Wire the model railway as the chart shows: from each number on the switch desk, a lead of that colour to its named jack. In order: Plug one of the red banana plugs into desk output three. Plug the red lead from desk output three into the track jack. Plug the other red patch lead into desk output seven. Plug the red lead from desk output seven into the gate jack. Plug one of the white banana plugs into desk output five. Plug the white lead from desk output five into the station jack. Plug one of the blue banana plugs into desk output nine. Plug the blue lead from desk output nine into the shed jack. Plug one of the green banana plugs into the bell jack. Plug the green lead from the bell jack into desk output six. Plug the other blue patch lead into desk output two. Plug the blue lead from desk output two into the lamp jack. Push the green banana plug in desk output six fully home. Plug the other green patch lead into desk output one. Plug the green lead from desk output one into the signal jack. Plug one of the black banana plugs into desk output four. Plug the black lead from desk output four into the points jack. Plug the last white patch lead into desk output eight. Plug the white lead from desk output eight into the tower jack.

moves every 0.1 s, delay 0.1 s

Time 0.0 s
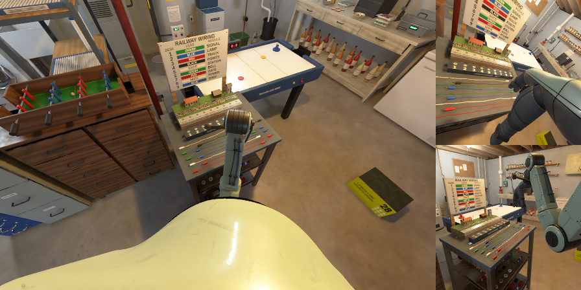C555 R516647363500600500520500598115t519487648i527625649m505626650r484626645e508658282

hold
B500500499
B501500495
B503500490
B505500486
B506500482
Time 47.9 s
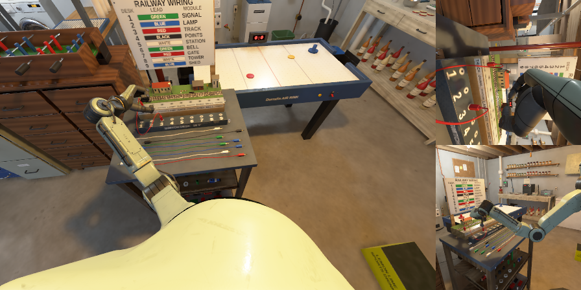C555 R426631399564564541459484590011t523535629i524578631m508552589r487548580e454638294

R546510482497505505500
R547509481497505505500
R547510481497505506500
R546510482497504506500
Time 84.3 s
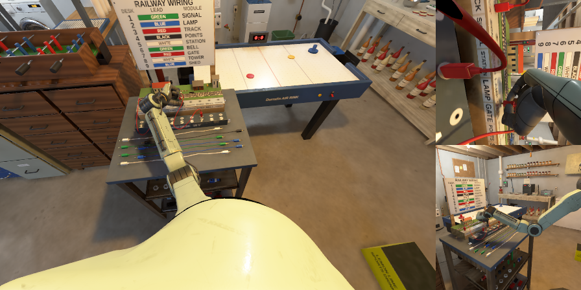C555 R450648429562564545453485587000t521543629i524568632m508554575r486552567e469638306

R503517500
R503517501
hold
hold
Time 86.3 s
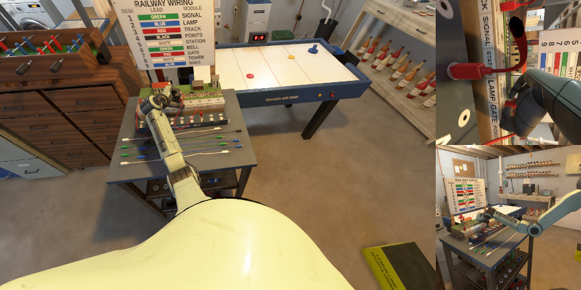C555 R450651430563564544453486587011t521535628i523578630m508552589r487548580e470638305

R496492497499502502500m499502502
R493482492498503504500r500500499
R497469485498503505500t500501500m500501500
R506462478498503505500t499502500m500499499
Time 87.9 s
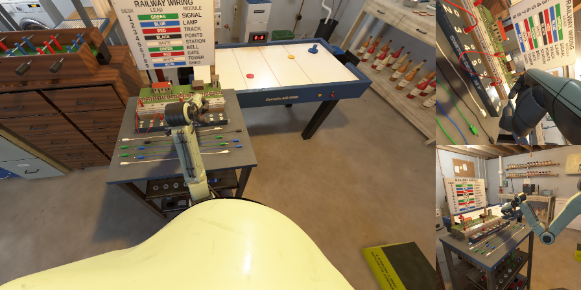C555 R488634381549583526472486595010t522536629i523577631m508552589r487548580e487655288

R536519467497504504500
R535522468497504504500
R533526469497504504500
R530529472497504505500
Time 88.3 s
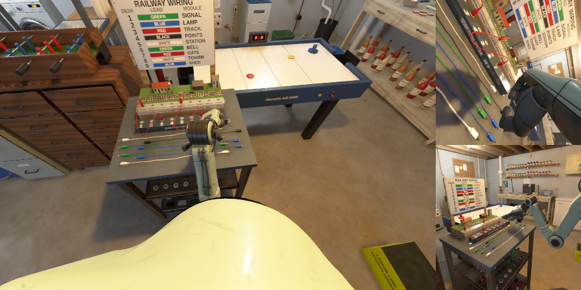C555 R503644366544587521478487597010t522536629i523577631m508552589r487548580e496661274

R523531478497504505500
R516530485498504504500
R508520493
hold
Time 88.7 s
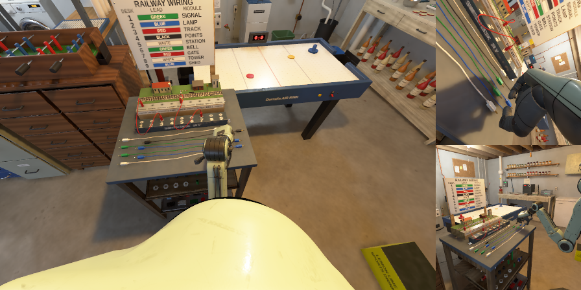C555 R512657357539591516484489598010t522536629i523577631m508552589r487548580e501665258

hold
hold
R496508499499501500500t500501500i500499500
R493516498500502500500t500501499i500498499
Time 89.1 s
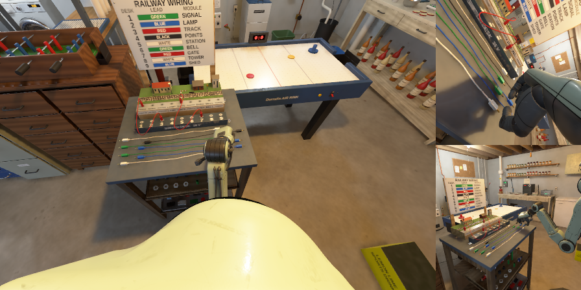C555 R512658357539591516485489598010t522536629i523577631m508552589r487548580e501666256

R494518499500503500500i500499500
R497516499500503500500t500501499i500498499
R499512500t501503499i501496499m500500497r500501497
R500508499500501500500t500500501i500500501m500501500r500501500
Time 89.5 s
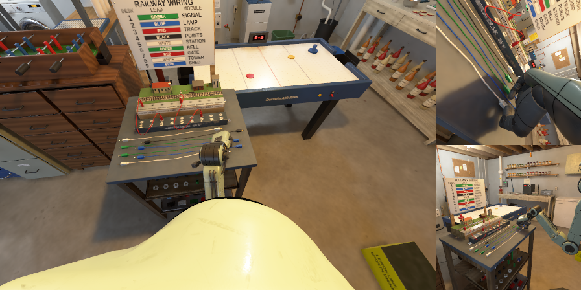C555 R510665356539591514489490599008t522537628i524576630m508552589r487548579e501666251

R500504493t500499501i500501501r500500501
R501501487m500500502
R502500485
R502500486
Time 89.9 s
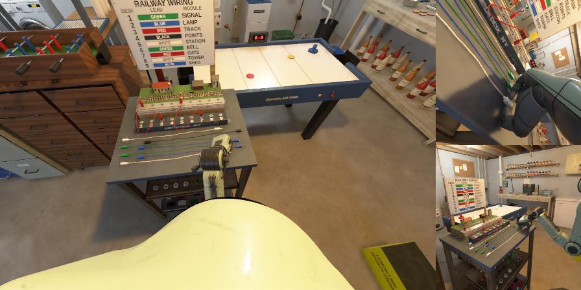C555 R510667353540591514489490599009t522537629i524576631m508552589r487549580e502667247

R501500490
R500500495500501499500i500501500
R500501499499502493500
R499502501498503486500
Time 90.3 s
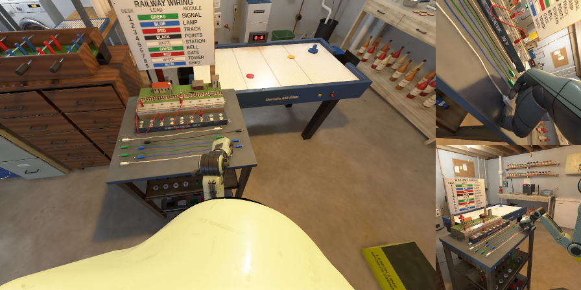C555 R511667349540591514490490599009t522537629i524576631m508552589r487548580e502667242

R498502502497503484500
R498501502497503484500
R498501502498504483500
R498502502498504483500
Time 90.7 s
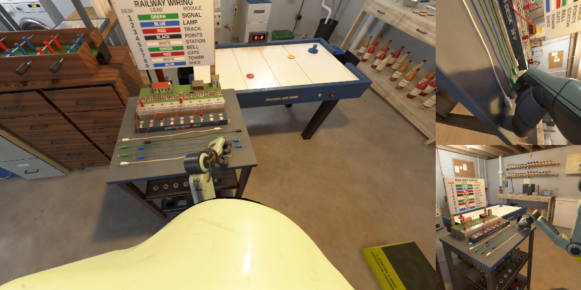C555 R511667349563578507493496600009t522536629i524577631m508552589r487548580e501667245

R498503502498503484500
R499503502498503485500t500499500
R499502502498502491500
R500502501499500497500i499500500
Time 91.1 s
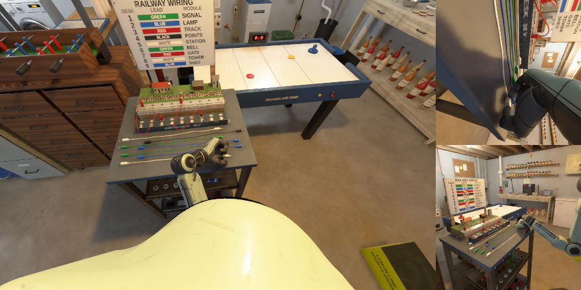C555 R511667350579561502498500600009t522536629i524576630m508552589r487548580e500667248

hold
Rt501502500i500499501
Rt500505500i500496501
hold
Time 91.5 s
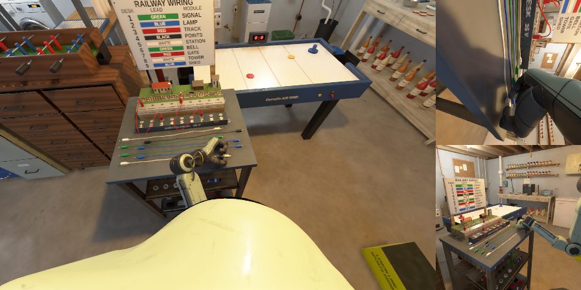C555 R511667350580560502498500600008t522537629i524576630m508552589r487548580e499667248

Ri501495500
Rt500501500i501494500
Rt500501500
Rt500502500i500494499
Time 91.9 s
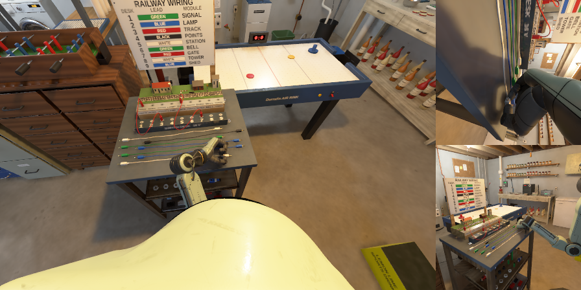C555 R511666350580560502498500600002t522541629i524571631m508552589r487548580e499667248

Rt500503500i501494499
Rt501502499i501496498
Rt501510495i502489494m500500497r500500497
Rt503517490i504483489m500500496r500500496
